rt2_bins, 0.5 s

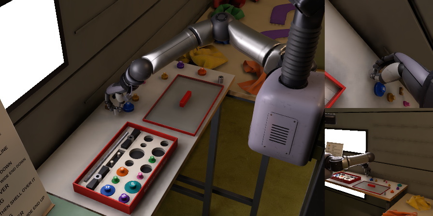R 603 -45 46, 0 0 -100, 100 0 0, 14, tips 13 26 105, 21 51 106, 6 53 105, -9 34 51. Base. Camera -40 882 914, 35 -71 -61, -89 -45 0

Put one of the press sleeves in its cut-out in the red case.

0 91 197 144 127 130 122 255 128 128 128 128 127 128 128 128 128 128 129 127 128 128 128
